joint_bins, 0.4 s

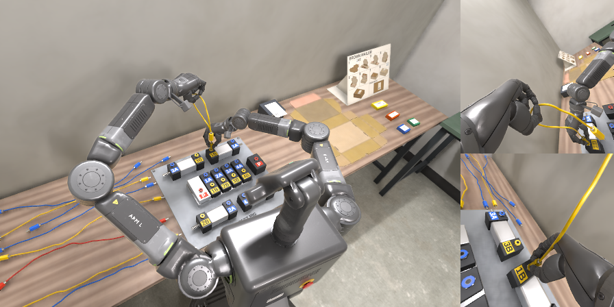R joints 92 26 -99 71 99 -40 -1, 614 -46 909, -4 12 -99, 72 69 6, 6, tips 14 34 124, 23 52 125, 6 59 125, -10 43 56, -22 42 51. L joints -55 144 78 82 135 -37 -23, 569 35 1238, 25 -41 -88, -44 75 -48, 0, tips 17 -44 106, 18 -59 108, 6 -45 63, -10 -43 56, -22 -42 51. Torso joints 275. Base. Camera -171 291 1863, 56 -32 -76, -39 -92 10

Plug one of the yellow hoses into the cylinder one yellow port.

126 128 128 127 127 129 127 0 128 129 127 128 128 128 128 126 127 128 128 128 128 128 128 128 128 128 127 128 128 127 0 128 128 128 128 128 128 128 128 128 128 128 128 128 128 128 128 128 128 128
